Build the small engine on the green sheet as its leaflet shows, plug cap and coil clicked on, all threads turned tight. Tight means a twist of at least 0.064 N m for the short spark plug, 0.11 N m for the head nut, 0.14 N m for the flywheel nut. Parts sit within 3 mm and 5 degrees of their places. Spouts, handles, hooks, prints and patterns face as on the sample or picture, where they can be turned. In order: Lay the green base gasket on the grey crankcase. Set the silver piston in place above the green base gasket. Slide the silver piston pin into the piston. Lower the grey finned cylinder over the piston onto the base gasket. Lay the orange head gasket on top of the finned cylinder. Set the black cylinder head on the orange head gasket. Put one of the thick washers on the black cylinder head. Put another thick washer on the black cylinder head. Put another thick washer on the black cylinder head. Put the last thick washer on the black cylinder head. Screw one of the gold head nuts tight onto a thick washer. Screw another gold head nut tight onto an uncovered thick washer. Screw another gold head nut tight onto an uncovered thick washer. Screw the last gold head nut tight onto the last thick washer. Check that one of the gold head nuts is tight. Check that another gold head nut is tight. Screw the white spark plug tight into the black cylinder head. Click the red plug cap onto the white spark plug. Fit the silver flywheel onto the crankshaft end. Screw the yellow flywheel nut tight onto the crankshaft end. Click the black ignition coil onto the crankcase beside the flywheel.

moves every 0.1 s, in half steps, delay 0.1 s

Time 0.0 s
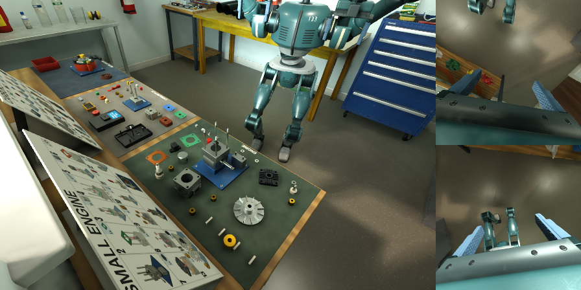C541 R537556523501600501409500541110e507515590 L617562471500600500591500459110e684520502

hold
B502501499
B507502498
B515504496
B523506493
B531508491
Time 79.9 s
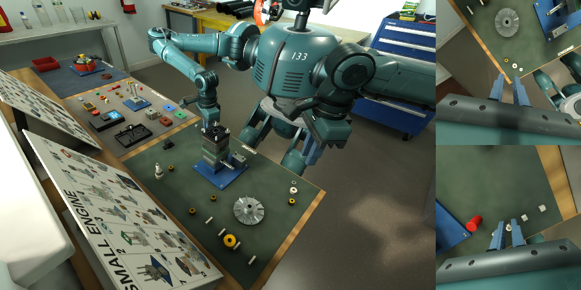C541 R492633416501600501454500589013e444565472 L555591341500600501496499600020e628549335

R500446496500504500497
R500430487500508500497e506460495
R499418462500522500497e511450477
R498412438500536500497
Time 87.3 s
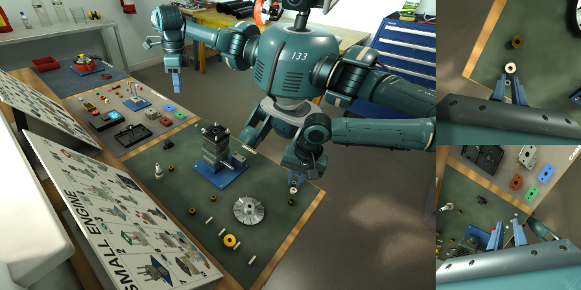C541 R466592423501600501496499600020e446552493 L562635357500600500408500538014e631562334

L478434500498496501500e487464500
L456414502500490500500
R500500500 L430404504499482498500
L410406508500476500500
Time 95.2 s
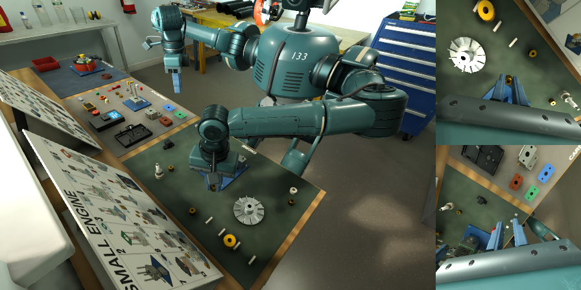C541 R466592423501600501496499600020e446552493 L501617342501600500403501522015e575553338

L512380541
L515386553
L519396569
L524410578e511444521
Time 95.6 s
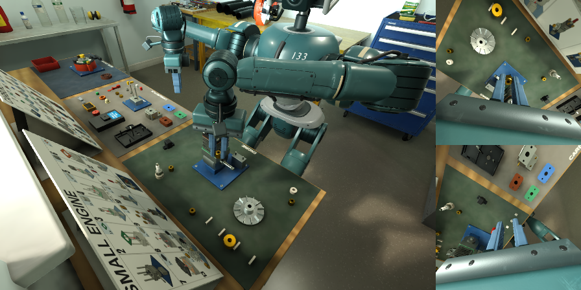C541 R466592423501600501496499600020e446552493 L504593353500600500403500523015e578541341

L525436579500502500500
L522462574
L516498559
L512522541
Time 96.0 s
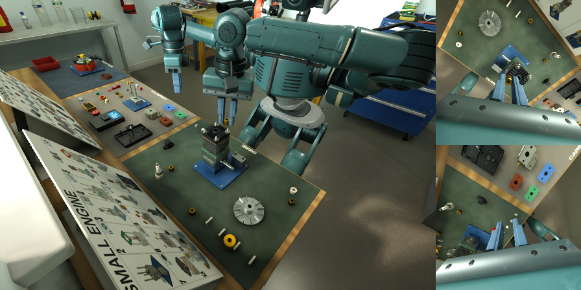C541 R466592423501600501496499600020e446552493 L508584368500600499403500524015e579534344

L506534521
L504530507
L501518502
hold
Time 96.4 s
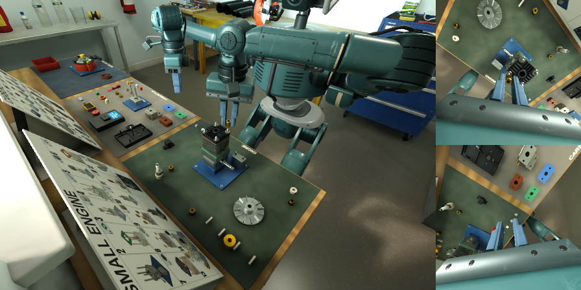C541 R466592423501600501496499600020e446552493 L509590371500600500403500524015e579535343

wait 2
L499504498
L499508498502500499500
L499512498
L499512498
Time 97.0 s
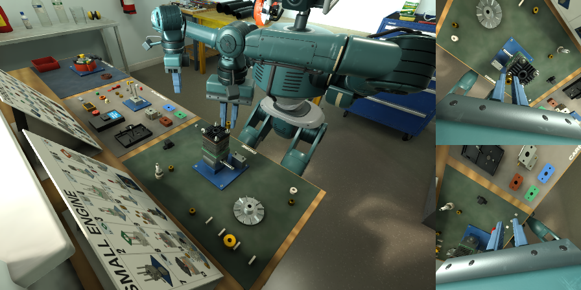C541 R466592423501600501496499600020e446552493 L509591370501600500403501524015e578536343

L500512500
L500510500
L500506500
hold
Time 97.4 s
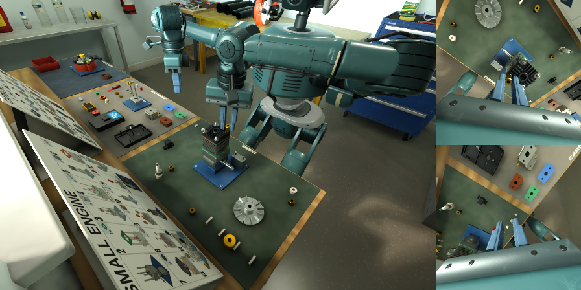C541 R466592423501600501496499600020e446552493 L509593371501600501403500524015e578537343

hold
L500504500500524500500
L500504500500550500500
L500504500500580500500
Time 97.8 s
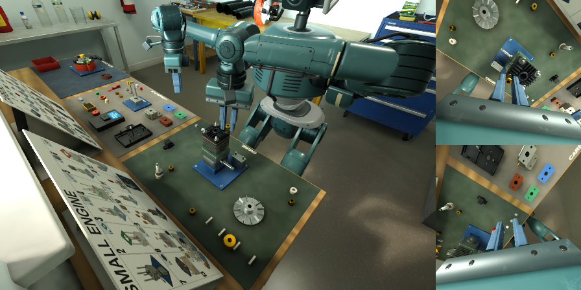C541 R466592423501600501496499600020e446552493 L509593371501600500408500539015e578538342

L500504500500602500500
L500504500500614500500
L500504500500614500500e496518493
L500504500500614500500
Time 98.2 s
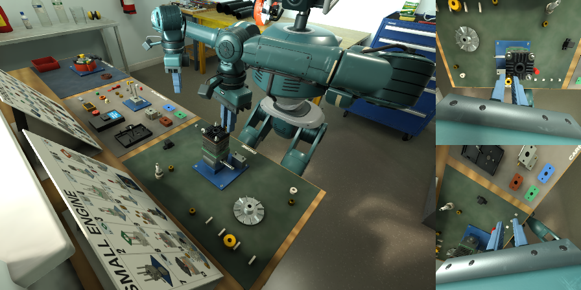C541 R466592423501600501496499600020e446552493 L509593371501600500460500592015e577542341

L500504500500612500500
L500504500500596500500
L500504500500570500500
L500504500500538500500
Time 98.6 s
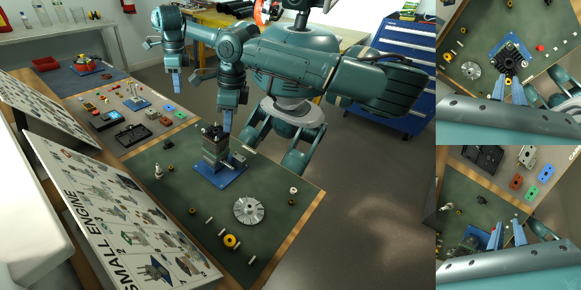C541 R466592423501600501496499600020e446552493 L509593371501600500520500598015e576545340

L500504500500516500500
hold
hold
L500504500500500500510
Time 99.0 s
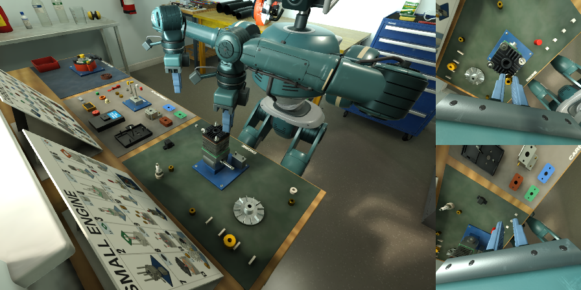C541 R466592423501600501496499600020e446552493 L509593371501600500531500595015e576546340

L500504500500500500504
L500502500
hold
hold
hold
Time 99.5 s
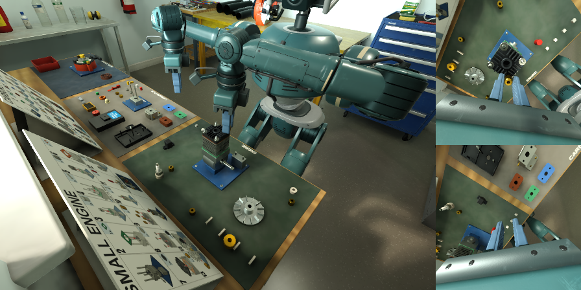C541 R466592423501600501496499600020e446552493 L509593371501600500531500595019e576546339

hold
L487502505
L476504505
L487504497
L513500487
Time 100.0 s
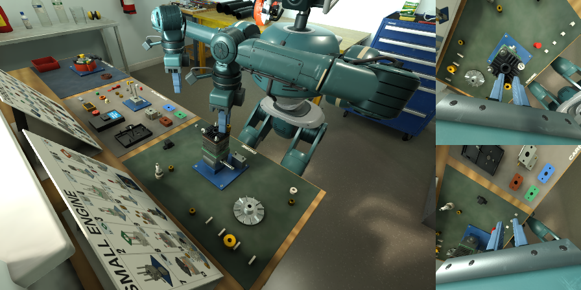C541 R466592423501600501496499600020e446552493 L506594371501600500531500595019e574547341

L540500482
L550500484
L526500498
L490500516
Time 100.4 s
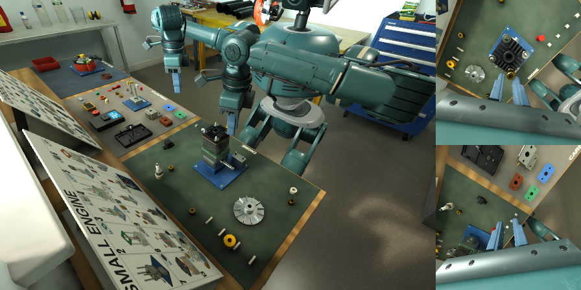C541 R467592423501600501496499600020e446552493 L513594369500600500531500595019e580547338

L458500523500500500500
L446500518
L466500504
L498500487
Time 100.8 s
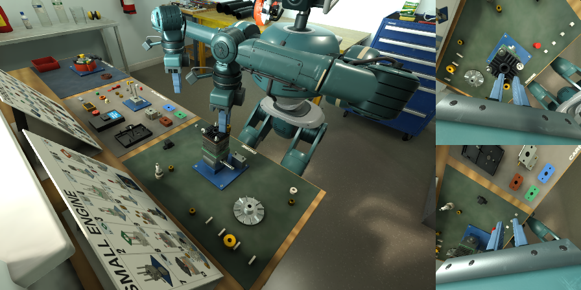C541 R466592423501600501496499600020e446552493 L505594372501600500531500595019e572547341

L535500476e537498484
L553500480e552498478
L544500489e539498485
L516500505e510496497
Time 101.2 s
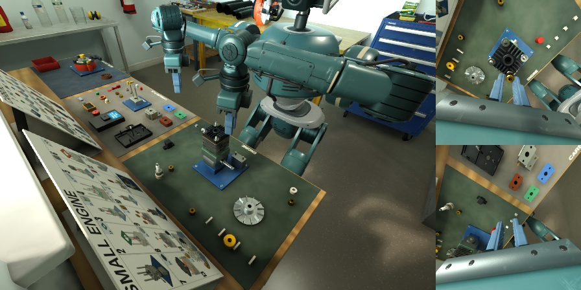C541 R466592423501600501496499600020e446552493 L513594369500600500531500595019e580547338

L476498519
L448500522
L451500514
L475500499
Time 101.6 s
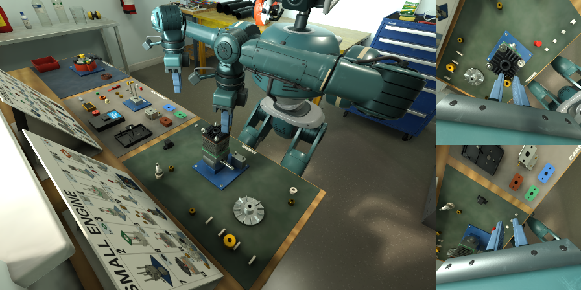C541 R466592423501600501496499600020e446552493 L507594372501600500531500595019e575546340

L515500481
L544500476
L552500483
L538500494
